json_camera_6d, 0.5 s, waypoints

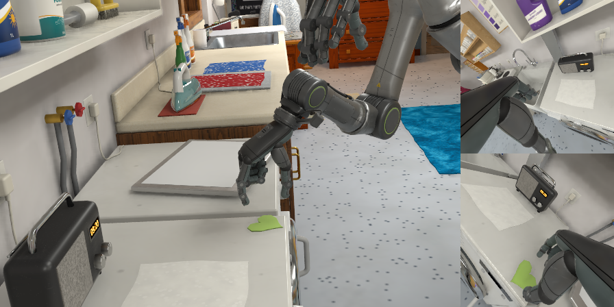R 76 92 1252, 10 94 32, -97 16 -18, 48, tips 18 10 148, 18 100 149, 7 52 88, -12 48 79, -25 46 71. L 168 -170 908, 9 94 32, 75 -27 60, 114, tips 18 13 147, 25 -124 148, 5 -124 149, -15 -125 145, -33 -123 122. Camera 563, -8 -95 -32
{"right": {"position": [0.076, 0.092, 1.252], "rotation": [0.224, 0.293, -0.929, -0.970, 0.163, -0.183], "gripper": 0.048, "thumb": [0.018, 0.010, 0.148], "index": [0.018, 0.100, 0.149], "middle": [0.007, 0.052, 0.088], "ring": [-0.012, 0.048, 0.079], "little": [-0.025, 0.046, 0.071]}, "left": {"position": [0.168, -0.170, 0.908], "rotation": [-0.652, -0.187, 0.735, 0.753, -0.270, 0.600], "gripper": 0.114, "thumb": [0.018, 0.013, 0.147], "index": [0.025, -0.124, 0.148], "middle": [0.005, -0.124, 0.149], "ring": [-0.015, -0.125, 0.145], "little": [-0.033, -0.123, 0.122]}}

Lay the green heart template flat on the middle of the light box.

{"right": {"position": [0.075, 0.102, 1.251], "rotation": [0.212, 0.295, -0.932, -0.974, 0.145, -0.175], "gripper": 0.048, "thumb": [0.018, 0.010, 0.148], "index": [0.018, 0.101, 0.149], "middle": [0.007, 0.052, 0.088], "ring": [-0.012, 0.048, 0.079], "little": [-0.025, 0.046, 0.071]}, "left": {"position": [0.168, -0.170, 0.909], "rotation": [-0.652, -0.188, 0.735, 0.754, -0.269, 0.600], "gripper": 0.114, "thumb": [0.018, 0.013, 0.147], "index": [0.025, -0.124, 0.148], "middle": [0.005, -0.124, 0.149], "ring": [-0.015, -0.125, 0.145], "little": [-0.033, -0.123, 0.122]}}
